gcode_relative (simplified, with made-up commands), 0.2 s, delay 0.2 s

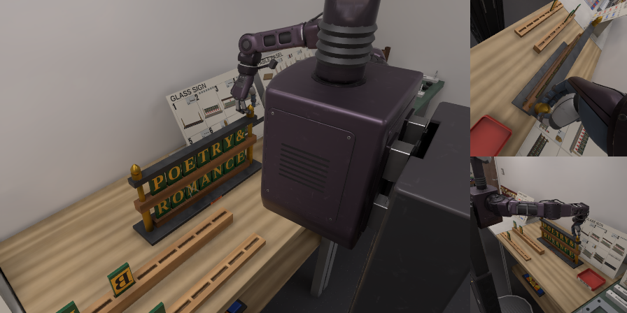R 465 -406 242, -5 -41 -91, 12 90 -41, 18, tips 14 25 104, 20 54 105, 5 57 105, -8 36 47, -18 35 43. Base. Camera -86 394 729, 50 -65 -58, -80 -60 -1

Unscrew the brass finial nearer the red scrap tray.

G91 G1 X0.3 Y-0.3 Z0.2 A0.0 B0.3 C23.5 S3.4
